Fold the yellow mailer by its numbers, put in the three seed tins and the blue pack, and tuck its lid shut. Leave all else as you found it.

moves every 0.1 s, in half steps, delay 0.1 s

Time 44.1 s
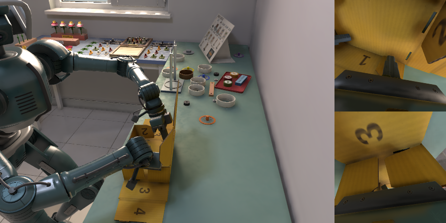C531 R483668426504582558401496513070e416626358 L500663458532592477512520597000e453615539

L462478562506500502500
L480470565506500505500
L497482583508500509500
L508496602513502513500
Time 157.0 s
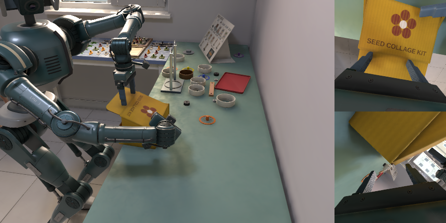C531 R497651474499537593421443522082e424621424 L456635495499600501475500403094e462569568

L468534498505504519500
L490516500
hold
L500500500500500500500
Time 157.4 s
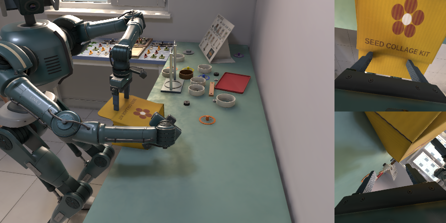C531 R497651474500537593421443522082e424621424 L452639495490599503473500404094e463573566

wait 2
R478488496498500499500e475504463
R453478492497498498500
R440484489494496495500
R439494494492496491500
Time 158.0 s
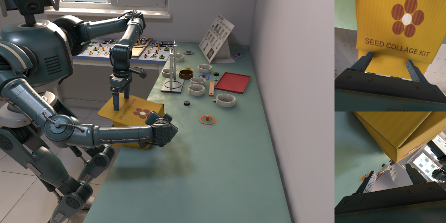C531 R492649473499538593420444522082e419622417 L452639495490599503473500404094e463573566

R445500496493496492500
R455504496496496495500
R473510499
R490518500500498503500
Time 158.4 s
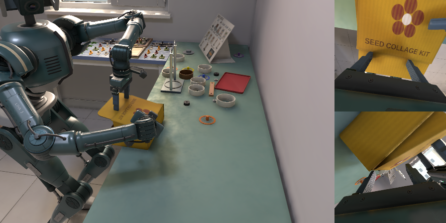C531 R480648472499543591416450523082e407625407 L452639495490599503473500404094e463573566

R499518502504500505500
R499516502
R499508502502500501500
R500504500 L500500500
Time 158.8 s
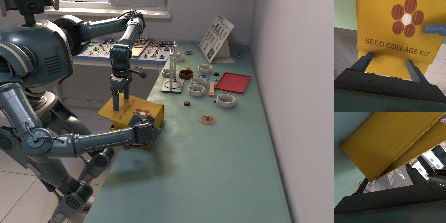C531 R479651472498541591418448522082e407626408 L452639495490599503473500404094e463573566

L501490498
L501480498
L501476498
L503476500
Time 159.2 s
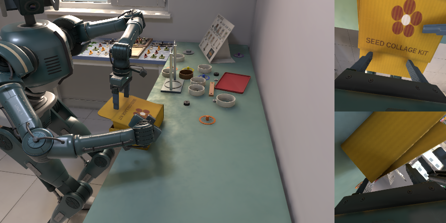C531 R479651472498540591418447521082e407626408 L452636495490599503473500404094e463571566

L503476500
L502478501
L500486500
hold
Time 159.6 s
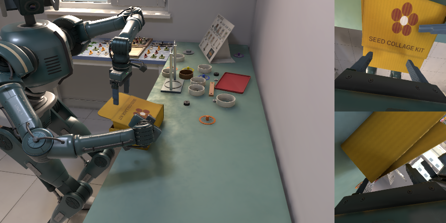C531 R479651472498540591418447521082e407626408 L453632495490599503473500404094e462569567

hold
hold
hold
L462502496
L425502493500498500500
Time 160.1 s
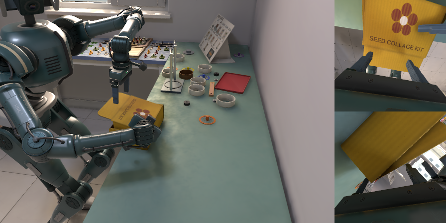C531 R479651472498540591418447521082e407626408 L450632494490599503473500404094e462569566

L410500492500498497500
L416506494
L442536496
L471560498500500503500
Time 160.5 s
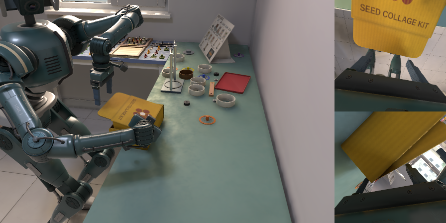C531 R479651472498540591418447522082e407626408 L433635493492600503474500403094e461568561

L497544498e505518494
L514514495500500503500
R507502498 L519500495
R514502495 L522500494
